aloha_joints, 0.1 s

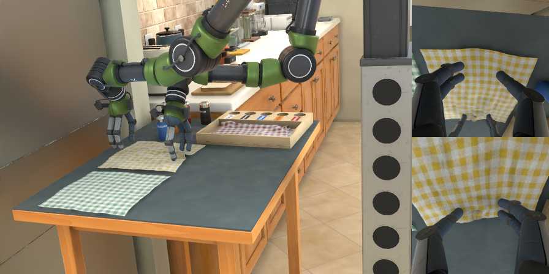R joints -23 6 92 35 -81 114, 476 7 23, 0 -2 -100, -4 -100 2, 62, tips 0 -40 145, 12 39 147, -12 39 147. L joints -14 37 49 39 -79 97, 660 5 48, 1 1 -100, -3 -100 -1, 57, tips 0 38 145, 12 -37 147, -12 -36 146. Torso joints 727. Base. Camera -188 1393 525, 37 -88 -29, -93 -36 -9
[-0.249, 0.648, 0.858, 0.685, -1.373, 1.693, 0.45, 0.000, 0.038, 0.145, 0.012, -0.037, 0.147, -0.012, -0.036, 0.146, -0.394, 0.109, 1.597, 0.611, -1.414, 1.995, 0.49, 0.000, -0.040, 0.145, 0.012, 0.039, 0.147, -0.012, 0.039, 0.147, 0.727, 0.000, 0.000, 0.000]

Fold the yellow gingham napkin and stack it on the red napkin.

[-0.249, 0.648, 0.858, 0.685, -1.373, 1.693, 0.46, 0.000, 0.038, 0.145, 0.012, -0.037, 0.147, -0.012, -0.037, 0.146, -0.394, 0.109, 1.585, 0.612, -1.404, 1.988, 0.49, 0.000, -0.041, 0.145, 0.012, 0.039, 0.147, -0.012, 0.039, 0.147, 0.727, 0.000, 0.000, 0.000]
